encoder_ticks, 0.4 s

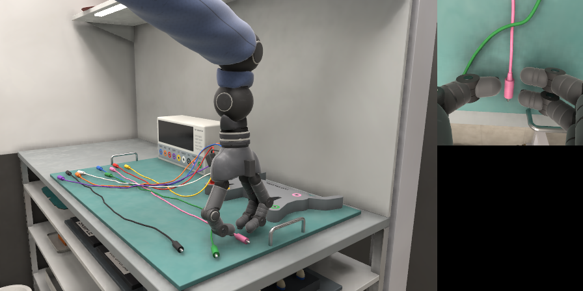R joints 79 8 -105 69 -72 -8 110, 843 48 919, 5 -6 -100, 74 67 0, 20, tips 0 -22 159, 15 21 160, -15 21 160. Torso joints 933. Base. Camera 853 -629 1230, -7 98 -19, 100 7 0
2950,2139,850,2837,1226,1953,3299,20,0,-22,159,15,21,160,-15,21,160,933,0,0,2048

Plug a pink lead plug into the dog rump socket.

2943,2135,837,2825,1243,1954,3297,20,0,-23,159,15,21,160,-15,21,161,934,0,0,2048
